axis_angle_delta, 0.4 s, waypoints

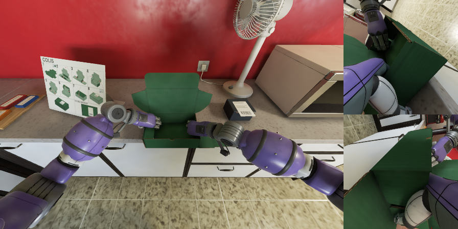R 497 -113 908, 73 -7 -68, 8 100 -2, 0, tips 13 33 125, 20 45 124, 4 48 123, -13 48 121. L 499 114 910, 43 4 -90, -3 100 3, 45, tips 15 -18 125, 19 -79 125, 4 -76 125, -12 -76 121. Base. Head 0 46. Camera 129 1 1386, 69 0 -72, 0 -100 0

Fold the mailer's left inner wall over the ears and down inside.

right position: 0.1 -0.3 0.1; rotation: -0.98 0.08 0.16 0.1; thumb: 0.4 1.9 -0.6; index: 0.1 -0.6 -0.2; middle: 0.0 -0.1 0.0; ring: 0.1 -0.2 -0.1
left position: 0.0 -0.2 -1.2; rotation: 0.84 0.54 -0.02 1.5; gripper: 5.4; thumb: 0.0 0.0 0.0; index: 0.6 -2.0 0.0; middle: 0.0 0.1 0.1; ring: 0.0 0.0 0.0
base: 0.0 0.0 0.0
